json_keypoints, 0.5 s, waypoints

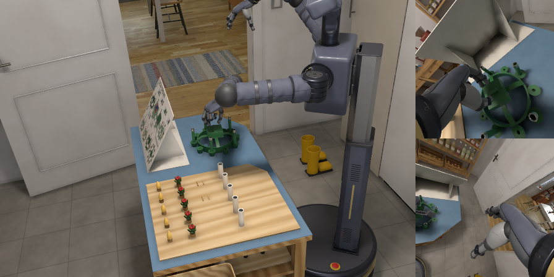R 482 -167 481, 0 0 -100, 100 0 0, 96, tips 15 -12 123, 21 106 124, 4 106 125, -13 107 122, -28 104 102. L 538 117 121, 0 1 -100, -87 -49 -1, 31, tips 15 -24 124, 24 -70 125, 6 -70 125, -10 -40 66, -21 -40 59. Base. Camera -154 1746 1161, 35 -77 -54, -93 -36 -8
{"right": {"points": [481.6, -166.7, 600.6, 423.5, -166.6, 480.7, 539.5, -166.6, 480.6], "thumb": [14.9, -12.0, 123.1], "index": [21.1, 105.6, 124.2], "middle": [4.0, 106.3, 125.3], "ring": [-12.5, 106.7, 121.6], "little": [-28.1, 104.4, 102.2]}, "left": {"points": [537.9, 116.1, 240.8, 516.0, 105.1, 120.6, 560.2, 129.8, 121.0], "thumb": [14.8, -24.2, 123.8], "index": [23.7, -69.7, 124.9], "middle": [5.9, -69.9, 125.0], "ring": [-9.6, -40.4, 65.7], "little": [-21.0, -39.6, 59.1]}, "base": [0.0, 0.0, 0.000]}

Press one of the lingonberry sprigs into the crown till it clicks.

{"right": {"points": [481.2, -166.7, 600.5, 423.2, -166.6, 480.5, 539.2, -166.6, 480.5]}, "left": {"points": [502.8, 210.8, 291.3, 476.6, 197.4, 171.1, 529.1, 226.7, 171.4], "thumb": [14.8, -18.8, 123.7], "index": [23.7, -74.3, 124.9], "middle": [5.9, -74.5, 125.0], "ring": [-9.7, -40.3, 65.5], "little": [-21.1, -39.6, 58.8]}, "base": [-0.2, 0.0, 0.000]}
